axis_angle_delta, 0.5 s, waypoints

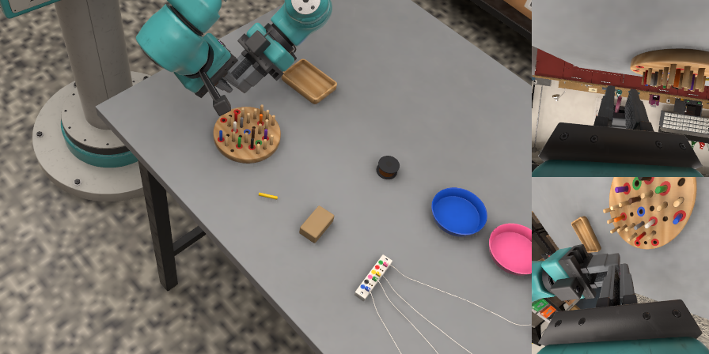R 691 6 102, 0 58 -81, -1 -81 -58, 5. L 680 42 73, 1 -82 -57, 100 0 1, 20. Camera 1395 -447 990, -45 36 -82, 57 82 5

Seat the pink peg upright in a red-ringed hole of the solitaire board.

right position: 1.7 -0.9 0.6; rotation: -1.00 0.01 0.03 19.9; gripper: 0.0
left position: 1.5 6.3 0.0
